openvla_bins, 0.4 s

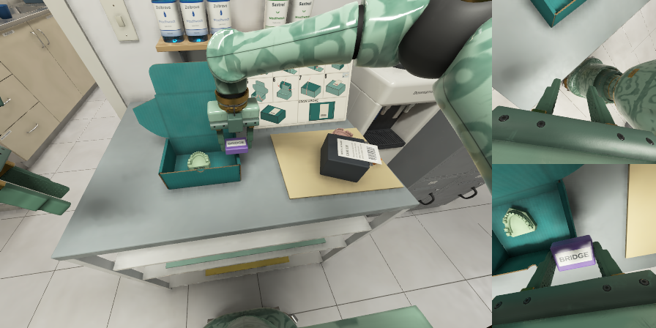R -26 -52 474, 2 65 76, 99 -12 8, 59. L -308 55 287, 42 53 74, 68 35 -64, 44. Base. Head -8 50. Camera 453, 0 -64 -77

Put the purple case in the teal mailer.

41 145 126 129 127 127 129 128 128 128 128 128 128 103 128 128 128 128 128
